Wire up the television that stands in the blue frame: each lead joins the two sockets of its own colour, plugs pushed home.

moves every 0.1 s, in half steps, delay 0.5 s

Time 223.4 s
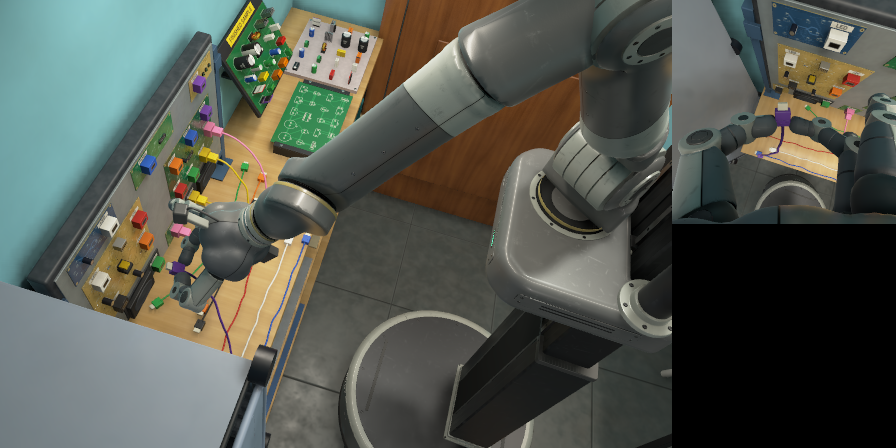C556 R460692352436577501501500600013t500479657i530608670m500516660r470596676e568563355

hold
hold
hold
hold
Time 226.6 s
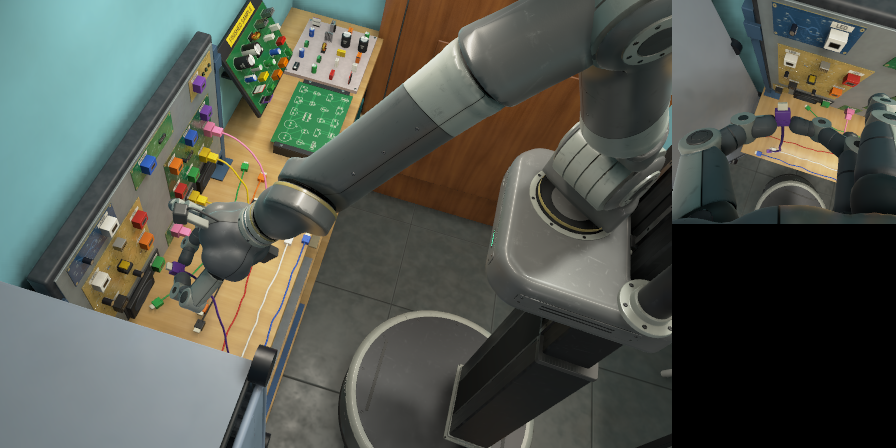C556 R460692351436577501501500600013t500479657i530608670m500516660r470596676e568563355

hold
hold
hold
hold
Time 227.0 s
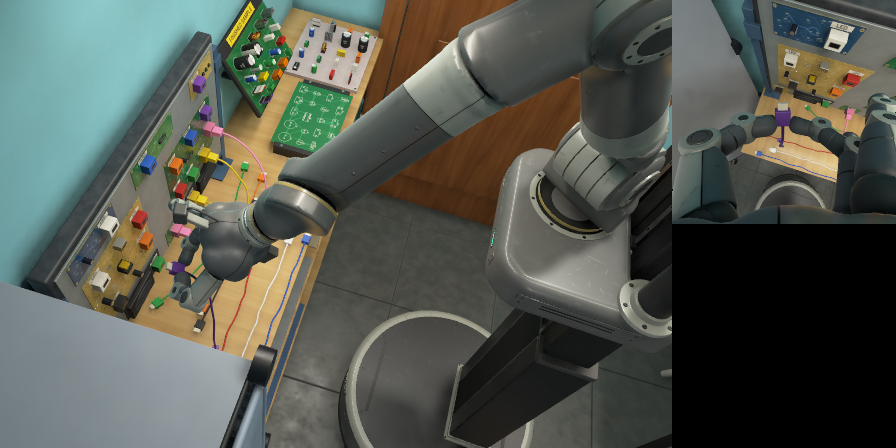C556 R460692351436577501501500600013t500479657i530608670m500516660r470596676e568563355

hold
hold
hold
hold
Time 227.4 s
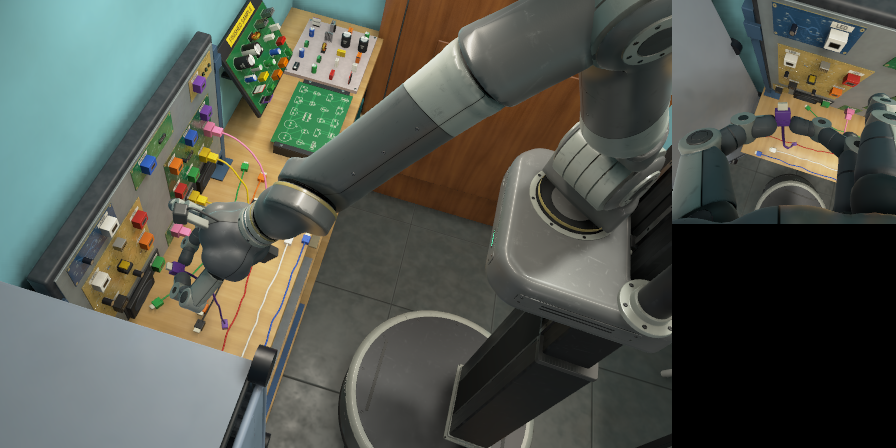C556 R460692351436577501501500600013t500479657i530608670m500516660r470596676e568563355

R501510502497500503500
R499518503492500507500
R496526506488500509500
R494530507484500508500
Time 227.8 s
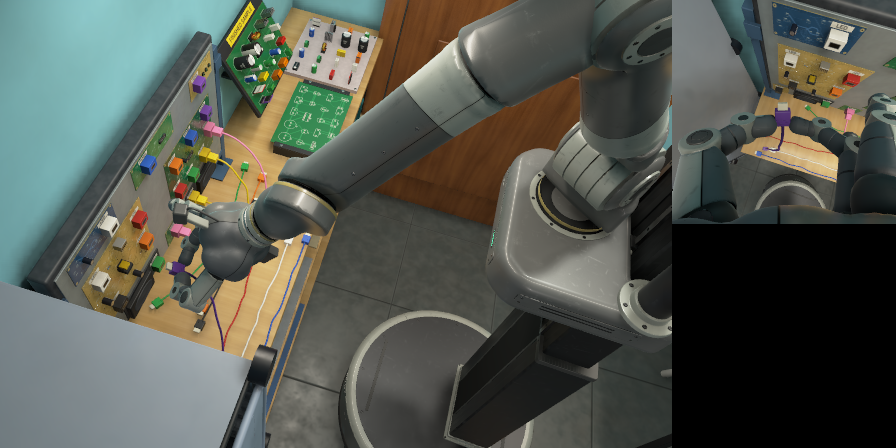C556 R460692351436577501501500600013t500479657i530608670m500516660r470596676e568563355

R494534507480500509500e454518566
R495542508474498511500e447530564
R494552513469500514500e436542564
R492562518461502516500e424562572
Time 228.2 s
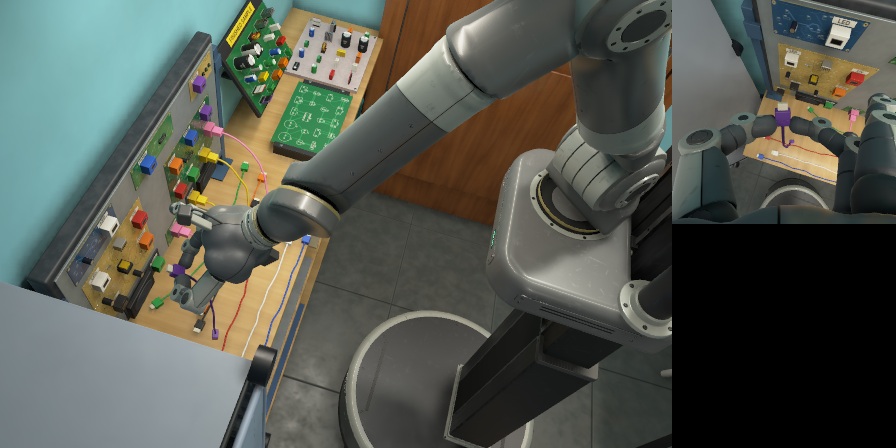C556 R460695352433574498501504600013t500479657i530608670m500516660r470596676e566564359

R492568524457504518500e417582588
R493568532458510520500e419596593
R492558541462516525500e429604586
R494544547473524525500
